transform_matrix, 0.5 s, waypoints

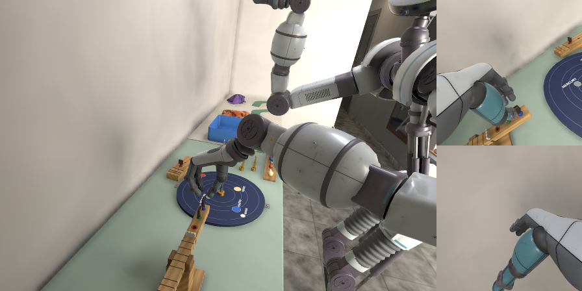R 704 -168 790, 76 65 -6, 65 -76 5, 119, tips 21 -14 152, 30 130 154, 6 130 155. L 632 392 200, 6 0 -100, -100 7 -6, 14, tips 21 -41 153, 34 -75 155, 10 -75 155. Base. Camera 484 997 624, 18 -90 -41, -97 -24 10
right matrix: 0.007 0.650 0.760 0.704 0.077 -0.758 0.648 -0.168 0.997 0.054 -0.055 0.790; gripper: 0.119; thumb: 0.021 -0.014 0.152; index: 0.030 0.130 0.154; middle: 0.006 0.130 0.155
left matrix: -0.068 -0.996 0.058 0.632 -0.998 0.068 -0.001 0.392 -0.002 -0.058 -0.998 0.200; gripper: 0.014; thumb: 0.021 -0.041 0.153; index: 0.034 -0.075 0.155; middle: 0.010 -0.075 0.155
base: 0.000 0.000 0.000

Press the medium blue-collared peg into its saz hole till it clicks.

right matrix: 0.008 0.650 0.760 0.704 0.077 -0.758 0.648 -0.168 0.997 0.053 -0.056 0.790
left matrix: -0.067 -0.996 0.061 0.632 -0.998 0.067 -0.006 0.391 0.002 -0.062 -0.998 0.198; gripper: 0.004; thumb: 0.021 -0.045 0.154; index: 0.034 -0.069 0.155; middle: 0.009 -0.069 0.155
